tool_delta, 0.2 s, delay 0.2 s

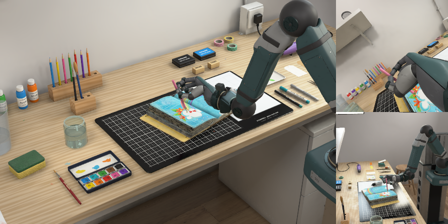R 7 925 1552, -99 15 0, -2 -12 99, 0, tips 18 37 107, 19 53 108, 6 45 63. Camera 1832, -1 55 84, 100 2 0

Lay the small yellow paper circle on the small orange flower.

R496507484496531509500t500512495i504484486m500500500
